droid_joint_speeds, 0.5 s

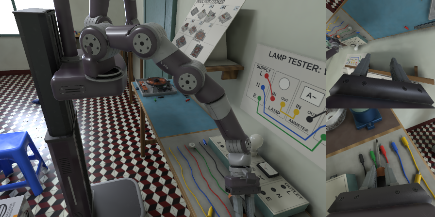R joints 35 83 29 33 112 -39 124, 425 -598 32, -12 -62 -78, -98 20 0, 26. L joints 35 11 27 134 -83 -47 13, 372 211 329, 57 -48 -67, 62 78 -4, 56. Torso joints 879. Base. Camera 51 -854 603, 28 83 -49, 95 -30 5

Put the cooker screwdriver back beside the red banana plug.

[0.00, 0.10, -0.06, -0.05, 0.02, -0.01, -0.02, 0.83, -0.01, 0.00, 0.00, 0.00, 0.00, 0.00, 0.01, 0.40, 0.000, 0.000, 0.000, 0.000]
